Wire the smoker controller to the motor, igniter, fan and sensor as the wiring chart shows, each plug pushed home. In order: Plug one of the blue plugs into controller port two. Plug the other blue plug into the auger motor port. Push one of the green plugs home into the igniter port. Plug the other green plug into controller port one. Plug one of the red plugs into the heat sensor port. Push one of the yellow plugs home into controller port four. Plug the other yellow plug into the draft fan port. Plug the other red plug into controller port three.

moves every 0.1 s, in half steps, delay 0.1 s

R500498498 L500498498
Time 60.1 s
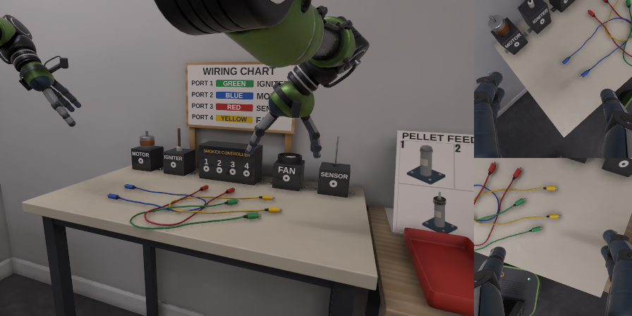C513 R527531411497592538600501507126t500425646i512574647m488574647e497475319 L384518459543581540540523411126t500575645i512426647m488426647e364463366

L497500484500494500500
L494502462498484498500
L489506437495472497500
L487508417493462497500
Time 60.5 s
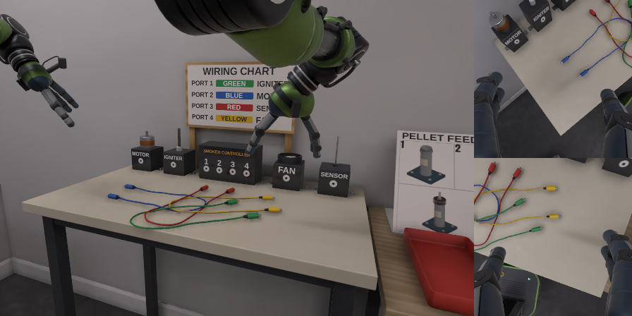C513 R527531411497592538600501507126t500425646i512574647m488574647e497475320 L384518456541581542545522413126t500575645i512426647m488426647e364465363

L484510403493456495500
L485510399493452495500
L485512397491452496500
L485512399491452496500
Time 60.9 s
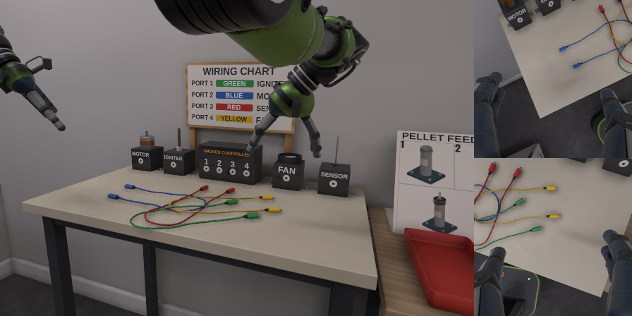C513 R526531411497592538600501507126t500425646i512574647m488574647e497475320 L381520440531582548566517427126t500575645i512426647m488426647e366474344

L483512399491452496500
L483510399493452495500
L483510397493452495500
L483512397493452495500
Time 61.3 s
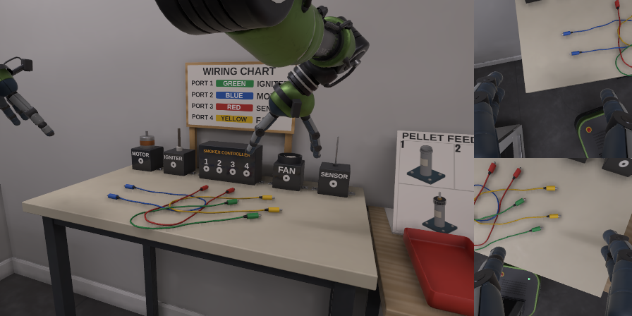C513 R527531411497592538600501507126t500425646i512574647m488574647e497475320 L378522424519584550584512447126t500575645i512426647m488426647e369479323

L483512399491452496500
L484512403491452496500
L486510413493458497500
L487508427493466497500
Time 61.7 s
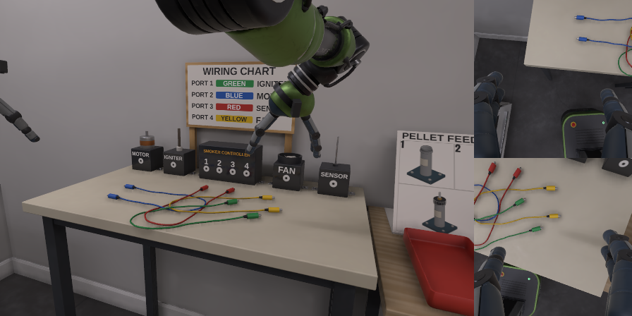C513 R527531411497592538600501507126t500425646i512574647m488574647e497475320 L375524408507586550596508472126t500575645i512426647m488426647e373479303

L491504449496476499500
L494502473
hold
hold
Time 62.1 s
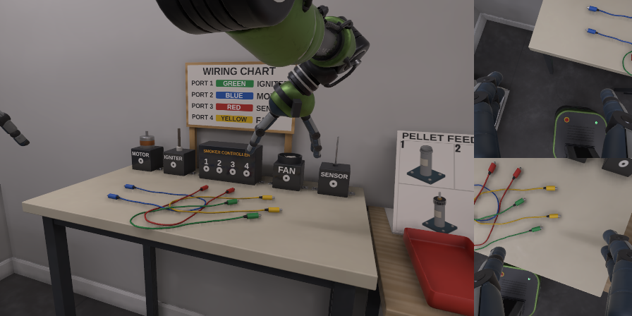C513 R527531411497592538600501507126t500425646i512574647m488574647e497475320 L373525400502588548599507484126t500575645i512426647m488426647e376477292

hold
hold
hold
L499498494
hold
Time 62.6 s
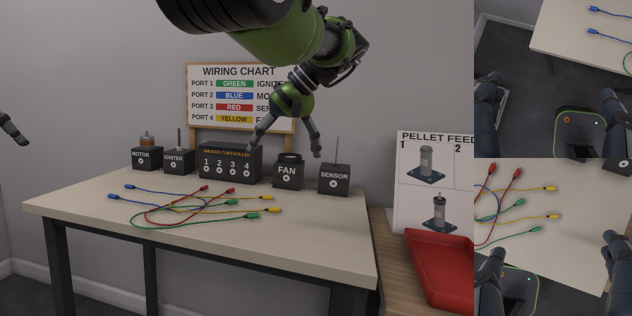C513 R527531411497592538600501507126t500425646i512574647m488574647e497475320 L373525400501588548599507485126t500575645i512426647m488426647e376477292

hold
L498500498
hold
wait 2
B503500499
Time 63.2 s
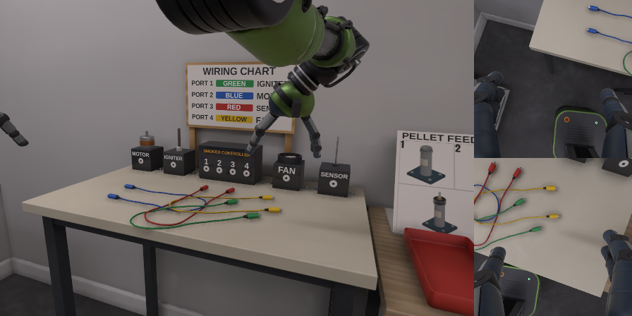C513 R527531411497592538600501507126t500425646i512574647m488574647e497475320 L373525399501588548599507485126t500575645i512426647m488426647e376477291

B509500497
B518500493
B528499490
B536499487
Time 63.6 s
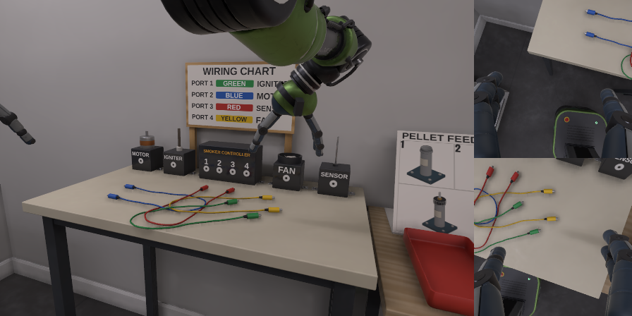C513 R529531414497592539600500506126t500425646i512574647m488574647e498475323 L376525404502587549598507483126t500575645i512426647m488426647e377477296

B543499484
B549499482
B553499480
B555498479
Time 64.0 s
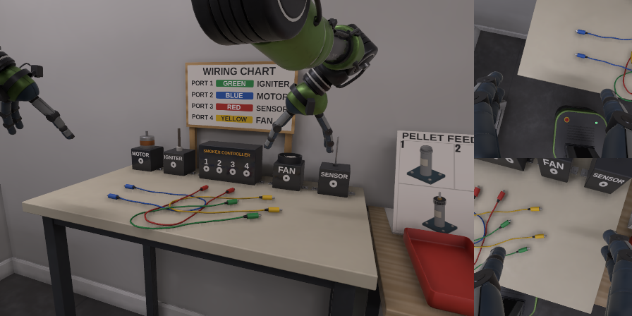C513 R540531429499592539600501501126t500425646i512574647m488574647e504475337 L386525427505588548597507478126t500575645i512426647m488426647e381477316

B556498479
B556498480
B554499480
B550499481
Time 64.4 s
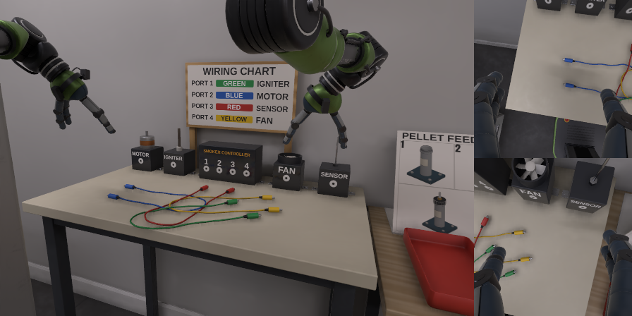C513 R554531445502592538600501494126t500425646i512574647m488574647e512475356 L400525453508588548596507472126t500575645i512426647m488426647e389477342

B544499483
B538499486
B531499489
B523499492
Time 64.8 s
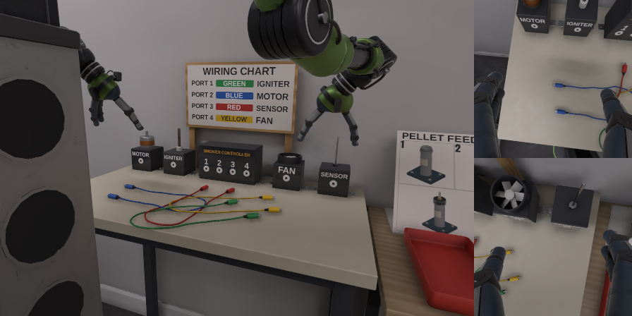C513 R565532457503592538599501489126t500425646i512574647m488574647e519475370 L412525472510588547594507468126t500575645i512426647m488426647e396477363

B513500495
hold
hold
B500500500
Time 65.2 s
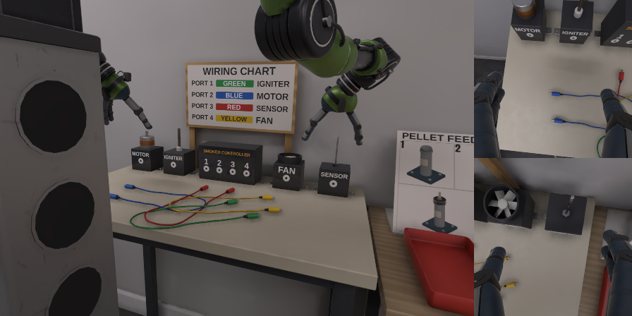C513 R569532460504592538599501488126t500425646i512574647m488574647e522475375 L416525477510588547594507466126t500575645i512426647m488426647e399477369

hold
hold
hold
hold
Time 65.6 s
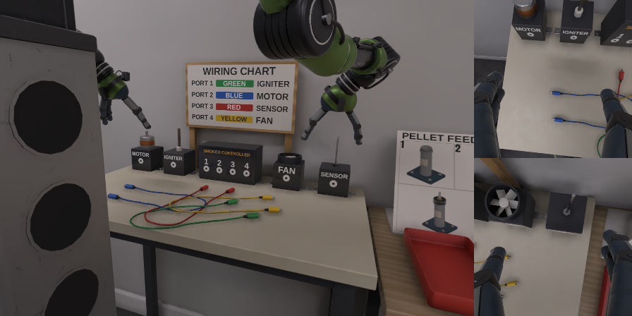C513 R568531459504592538599501488126t500425646i512574647m488574647e522475375 L415525477510588547594507466126t500575645i512426647m488426647e398477370

hold
hold
hold
hold
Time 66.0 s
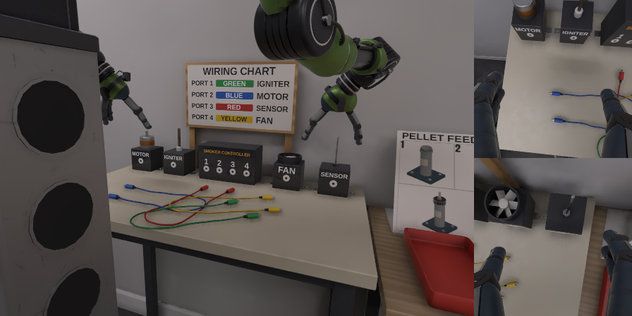C513 R568531459504592538599501488126t500425646i512574647m488574647e522475375 L415525477510588547594507466126t500575645i512426647m488426647e398477370

hold
hold
hold
hold
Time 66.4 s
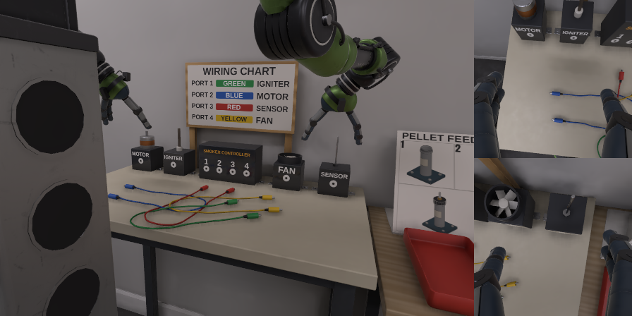C513 R568531460504592538599501488126t500425646i512574647m488574647e522475375 L416525477510588547594507466126t500575645i512426647m488426647e398477370

hold
hold
hold
hold
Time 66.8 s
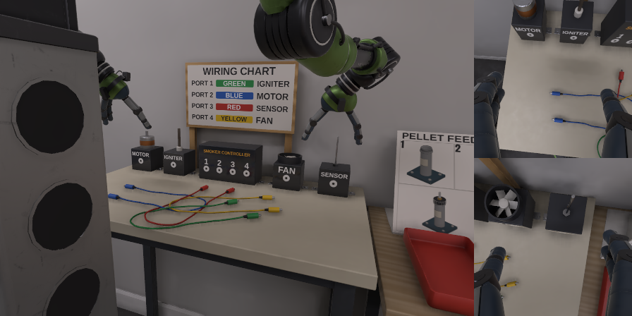C513 R568531459504592538599501488126t500425646i512574647m488574647e522475375 L415525477510588547594507466126t500575645i512426647m488426647e398477370

hold
R470498500501494497500t500501500i500499500m500499500 L481490521500494500500t500498500i500502500m500502500
R435496501502486495500t500510500i500490500m500490500 L463478546502488499500t500490500i500510500m500510500
R399496501505478491500t500512500i500488500m500488500 L440466575504480498500t500488500i500512500m500512500
R373496503507474491500t500511500i500489500m500489500 L428460593504476498500t500489500i500511500m500511500
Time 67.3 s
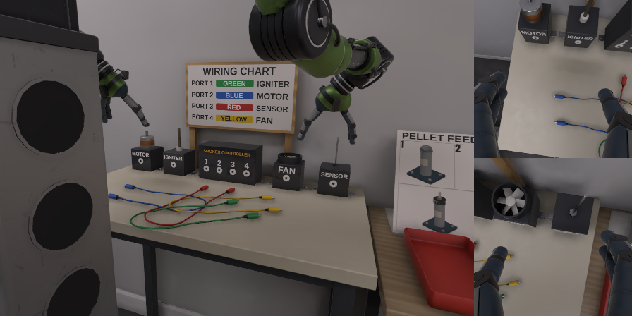C513 R563531460504592539600499493120t500431646i512568647m488568647e520475374 L412523481509587548595507470120t500569646i512432647m488432647e399478372

R361498504507472491500t500510499i500490499m500490499 L419454603504472498500t500489500i500511500m500511500
R356498504507470491500t500511500i500489500m500489500 L416452606506472498500t500489500i500511500m500511500
R356496503507470491500t500511500i500489500m500489500 L416452604506472500500t500489500i500511500m500511500
R358496503507468491500t500512500i500488500m500488500 L420454600506472500500t500489500i500511500m500511500
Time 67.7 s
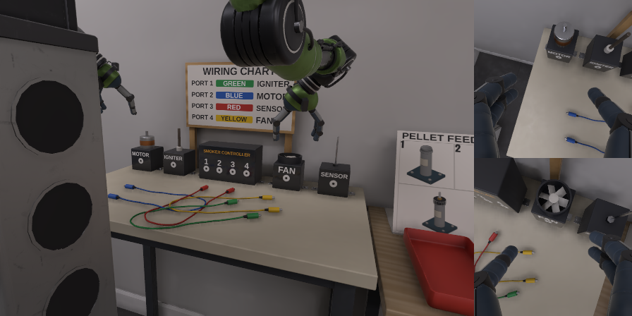C513 R540531461503590543599493509093t500444646i512554647m488554647e510478367 L399516498503586551599506485093t500555646i512446647m488446647e398480387

R357496501507468491500t500511497i500489496m500489496 L431460585506476500500t500489497i500511496m500511496
R357498501507468491500t500511493i500489492m500489492 L447468565504482500500t500489493i500511492m500511492
R357498501508468492500t500512486i500487485m500487485 L467478540504490500500t500488487i500513486m500513486
R358496503508468494500t500512486i500488487m500488487 L484488518502494499500t500488486i500512487m500512487
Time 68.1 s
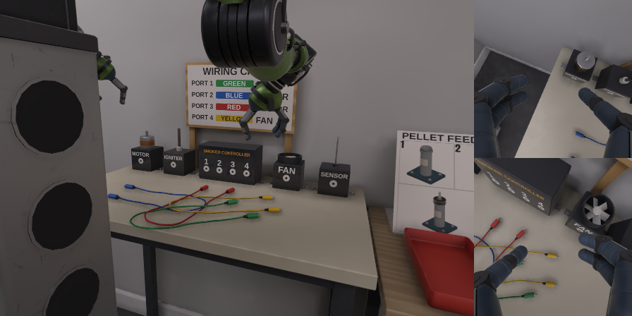C513 R516530462500589546596486526064t500459641i512539642m488539642e503480360 L388510512496585553600506498064t500541642i512461642m488461642e395479400

R360496502508466494500t500511490i500489491m500489491 Lt500489490i500511491m500511491
R360496502507466497500t500511496i500490497m500490497 Lt500489495i500510496m500510496
R360496502507466497500t500510499i500494499m500494499 Lt500490498i500506499m500506499
R358496503507466497500t500505500i500495500m500495500 Lt500494500i500505500m500505500
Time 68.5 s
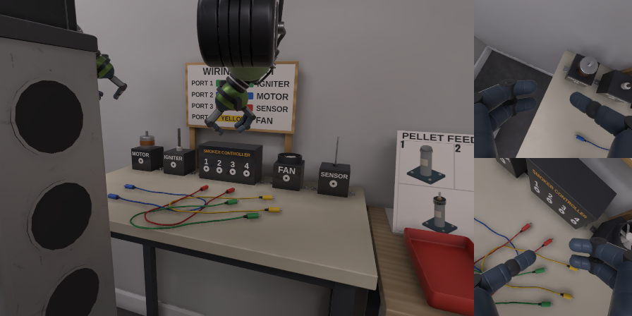C513 R492530463495587550588481543036t500473630i512526631m488526631e501480357 L387509514496584553600505500037t500527630i512474631m488474631e394479403

R359496505508464499500t500502499i500498500m500498500 Lt500499500i500501500m500501500
R359498505506464500500t500507496i500494498m500494498 Lt500496498i500504499m500504499
R359496505506464500500t500502499i500499500m500499500 Lt500498500i500503500m500503500
R359496505504464500500t500506498i500496499m500496499 Lt500495498i500503499m500503499
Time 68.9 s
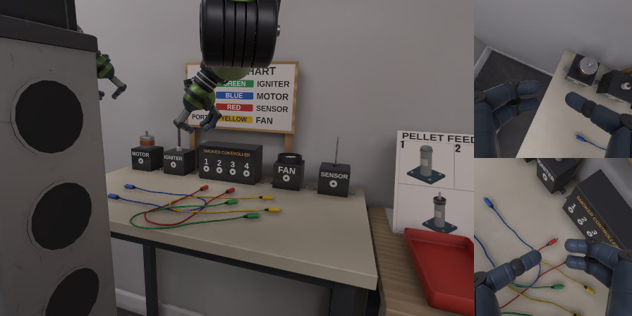C513 R469530464486585551578477558025t500479628i512521630m488521630e500480359 L387509514496584553600505500028t500522629i512478630m488478630e394479403

R361496504505462502500t500498502i500500501m500500501 Lt500501501i500500501m500500501
R361496504505462502500 Lt500501501i500500501m500500501
R363496503505464502500i500501501m500501501
R367496503505464502500
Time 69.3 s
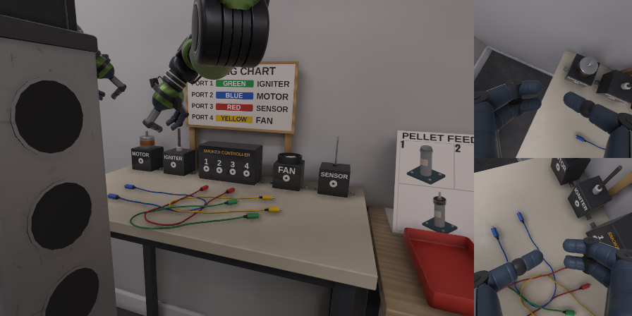C513 R445529465476583550564475573024t500479629i512520630m488520630e497479366 L387509514496584553600505500026t500522629i512479631m488479631e394479403

R386496502504470500500
R411496500504476500500
R445496499503486501500
hold
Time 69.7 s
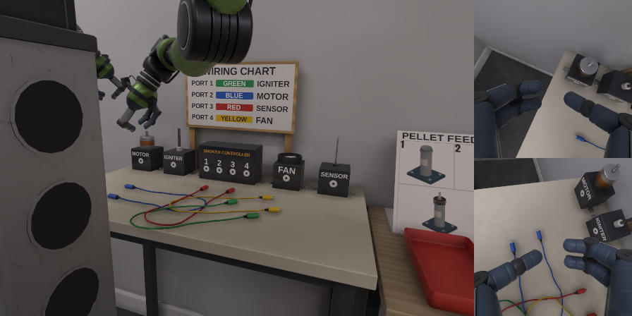C513 R426529465468582547551473582025t500478629i512520631m488520631e491477375 L386509514496584553600505500026t500522630i512479631m488479631e394479403

hold
hold
hold
hold
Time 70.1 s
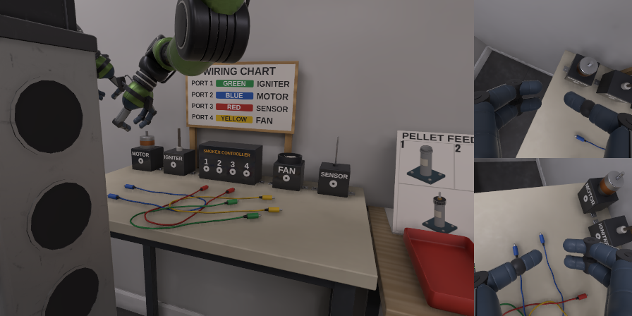C513 R424529465467582547550473582025t500478629i512520631m488520631e489476376 L387509514496584553600505500026t500522630i512479631m488479631e394479403

hold
hold
L504498498
R503498497
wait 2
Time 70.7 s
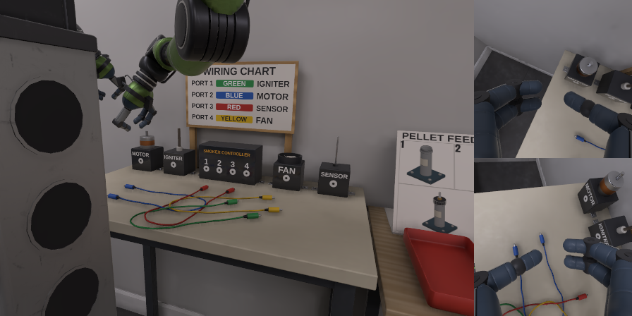C513 R424529466467582547550473582025t500478629i512520631m488520631e489476376 L387509514496584553600505500026t500522630i512479631m488479631e394479403

hold
hold
R501506497e499506503 L500504496e500508500
R501518497e499520503 L500516496e500520500
R501534497e499536503 L501534497e500536500
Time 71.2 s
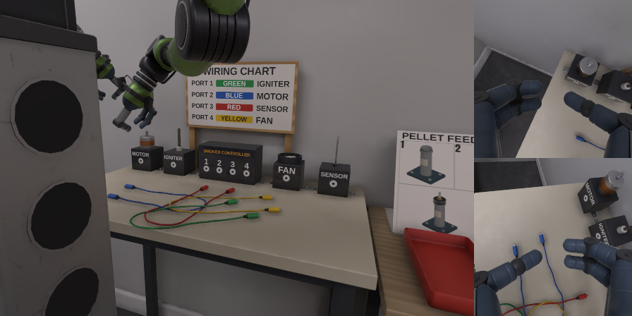C513 R424529465467582547550473582025t500478629i512520631m488520631e489477376 L387510514496584553600505500026t500522630i512479631m488479631e394479403

R501550497e499546503 L501550497e500548500
R501562497e499552503 L501562497e501552497
R501562497e499552503 L501560497e501554497
R501556497e499552503 L501556497e500554500
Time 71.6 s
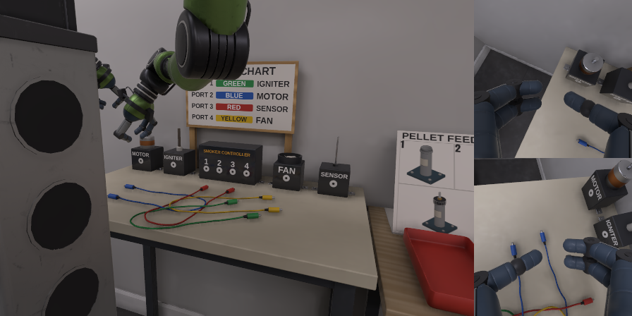C513 R424538465467582547550473582025t500478629i512520631m488520631e489483376 L387518514496584553600505500026t500522630i512479631m488479631e394486402

R501552497e501554502 L501552497e500554500
R501550497e501554502 L501550497e500554500
R501550497e499554503 L501550497e500554500
R501552497e499554503 L501552497e500554500
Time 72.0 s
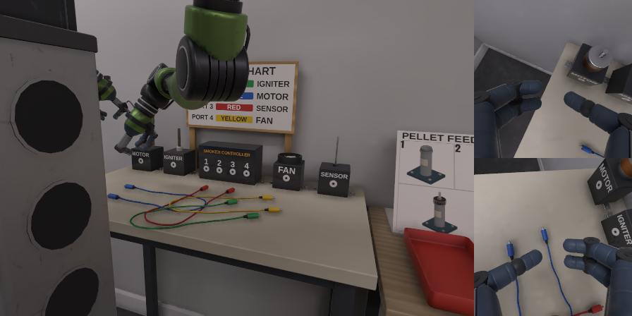C513 R424547465467582547550473582025t500478629i512520631m488520631e489492376 L387528514496584554600505500026t500522630i512479631m488479631e394495402

R501554497e499554503 L501554497e500554500
R501552497e501554502 L501552497e500554500
R501552497e501554502 L501550497e500554500
R501548497e500554500 L501548497e501554502
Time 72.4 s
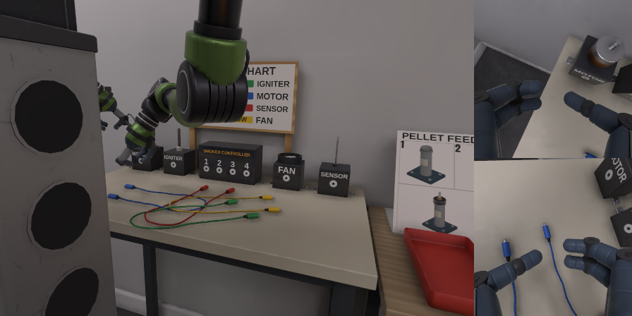C513 R424556465467582547550473582025t500478629i512520631m488520631e489501376 L387537514496584554600505500026t500522630i512479631m488479631e394504402

R501540497e500554500 L501540497e499554503
R501526497e501540502 L501526497e499540503
hold
R501504497
